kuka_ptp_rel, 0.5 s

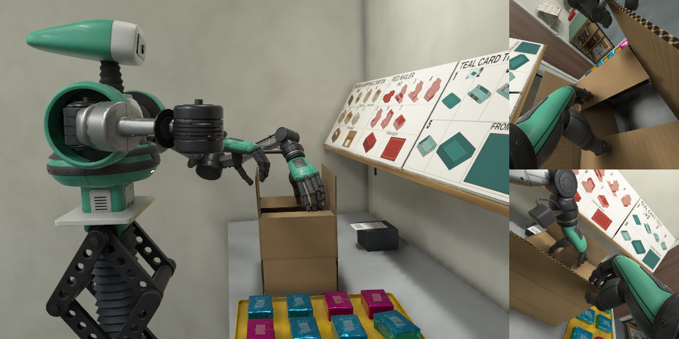R joints 88 34 -90 137 34 -103 99, 383 -24 318, 28 -1 -96, 96 -4 28, 18, tips 16 30 124, 21 64 125, 4 62 125, -12 63 122, -27 65 110. L joints 49 27 -42 89 69 -76 -43, 522 51 222, 14 0 -99, -17 99 -2, 96, tips 16 9 123, 21 -106 124, 4 -106 125, -12 -107 122, -28 -105 102. Torso joints 367. Base. Camera 366 -1170 503, 1 99 -14, 100 -2 -6

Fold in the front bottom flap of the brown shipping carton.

R: GRIP(4.0)
R: SET_thumb({thumb_x -0.6, thumb_y 6.0, thumb_z 0.1})
R: SET_index({index_x 0.0, index_y -7.3, index_z 0.1})
R: SET_middle({middle_x 0.0, middle_y -7.2, middle_z 0.2})
R: SET_ring({ring_x 0.0, ring_y -8.2, ring_z 0.1})
R: SET_little({little_x -0.1, little_y -10.2, little_z 0.1})
L: SET_middle({middle_x 0.1, middle_y -1.3, middle_z 1.0})
